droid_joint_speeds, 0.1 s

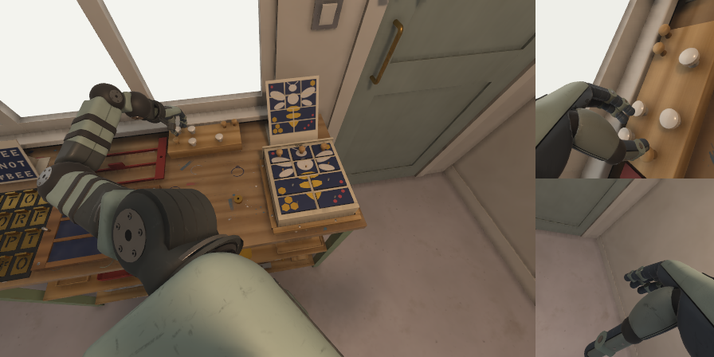R joints 153 -12 -60 123 -57 -9 -17, 429 -356 359, 0 0 -100, 100 0 0, 81, tips 13 -10 103, 18 89 104, 3 90 105, -11 90 102. L joints 129 123 69 83 63 15 -107, 261 678 125, -2 0 -100, -87 -50 2, 31, tips 12 -18 104, 20 -61 105, 6 -61 105, -8 -34 55. Torso joints 797. Base. Head 47 58. Camera 99 52 715, 36 38 -85, 73 -69 0

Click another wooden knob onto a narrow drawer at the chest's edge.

[-0.01, 0.01, 0.00, -0.01, 0.00, 0.00, 0.01, 0.00, 0.000, 0.000, 0.000, 0.000, 0.000, 0.000, 0.000, 0.000, 0.000, 0.000, 0.000, 0.000, 0.06, 0.03, -0.33, -0.32, -0.34, -0.19, -0.29, 0.62, 0.000, 0.000, 0.000, 0.000, 0.000, 0.000, 0.000, 0.000, 0.000, 0.000, 0.000, 0.000, -0.001, 0.000, 0.000, 0.00, 0.00, 0.00]
